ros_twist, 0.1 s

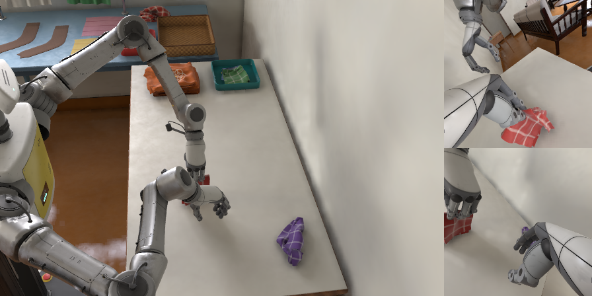R 612 -91 175, 0 0 -100, 94 34 0, 43, tips 14 21 134, 25 80 135, 7 81 135, -11 81 132. L 579 113 120, -1 0 -100, -2 100 0, 0, tips 17 -41 135, 26 -53 135, 7 -53 137, -11 -51 132. Base. Camera 514 -995 1288, 11 73 -68, 99 -13 2

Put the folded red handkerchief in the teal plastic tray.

right_twist: {linear: {x: 0.000, y: 0.000, z: 0.000}, angular: {x: 0.00, y: 0.00, z: 0.00}}
right_gripper: {position: 0.044}
right_thumb: {thumb_x: 0.000, thumb_y: 0.000, thumb_z: 0.000}
right_index: {index_x: 0.000, index_y: 0.000, index_z: 0.000}
right_middle: {middle_x: 0.000, middle_y: 0.000, middle_z: 0.000}
right_ring: {ring_x: 0.000, ring_y: 0.000, ring_z: 0.000}
left_twist: {linear: {x: 0.026, y: 0.003, z: 0.077}, angular: {x: 0.00, y: 0.00, z: 0.00}}
left_gripper: {position: 0.000}
left_thumb: {thumb_x: 0.000, thumb_y: 0.000, thumb_z: 0.000}
left_index: {index_x: 0.000, index_y: 0.000, index_z: 0.000}
left_middle: {middle_x: 0.000, middle_y: 0.000, middle_z: 0.000}
left_ring: {ring_x: 0.000, ring_y: 0.000, ring_z: 0.000}
cmd_vel: {linear: {x: 0.000, y: 0.000}, angular: {z: 0.00}}
